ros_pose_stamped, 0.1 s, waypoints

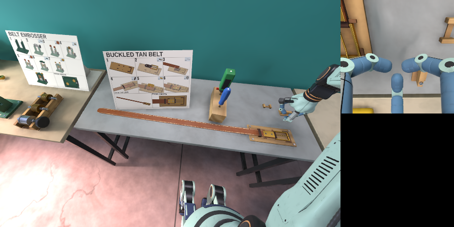R 472 -311 55, 2 -7 -100, 87 -48 5, 16, tips 0 -17 132, 14 8 133, -13 8 133. Base. Head 9 57. Camera 48 220 607, 53 8 -84, 15 -99 0
pose: {position: {x: 0.4719, y: -0.3115, z: 0.0551}, orientation: {x: 0.861, y: 0.507, z: -0.010, w: 0.037}}
gripper: {position: 0.0163}
thumb: {thumb_x: 0.0000, thumb_y: -0.0172, thumb_z: 0.1322}
index: {index_x: 0.0137, index_y: 0.0079, index_z: 0.1328}
middle: {middle_x: -0.0134, middle_y: 0.0077, middle_z: 0.1327}
base: {forward: 0.0000, left: 0.0000, turn_left: 0.000}
head: {pan: 0.148, tilt: 1.000}

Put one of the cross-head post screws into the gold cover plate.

pose: {position: {x: 0.5079, y: -0.3363, z: 0.0539}, orientation: {x: 0.861, y: 0.507, z: -0.008, w: 0.036}}
gripper: {position: 0.0126}
thumb: {thumb_x: 0.0000, thumb_y: -0.0158, thumb_z: 0.1317}
index: {index_x: 0.0103, index_y: 0.0059, index_z: 0.1308}
middle: {middle_x: -0.0099, middle_y: 0.0057, middle_z: 0.1307}
base: {forward: -0.0002, left: -0.0001, turn_left: 0.000}
head: {pan: 0.144, tilt: 1.000}
